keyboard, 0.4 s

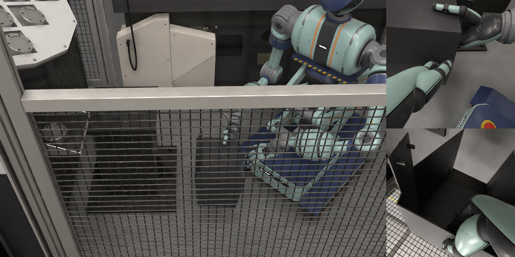R 120 1385 1321, -25 -35 -90, -11 94 -34, 0, tips 16 40 123, 21 53 126, 5 54 125, -13 53 121. L 311 1446 1341, 28 76 59, 89 -43 13, 30, tips 55 -104 75, 27 -143 94, 6 -155 100, -18 -145 97. Camera 1793, -1 70 72, 100 1 0

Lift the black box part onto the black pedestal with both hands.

R> a9 r43 s1 e1 L> a8 r40 s2 k1 j2 z3 index 0 2 3 middle -1 1 1
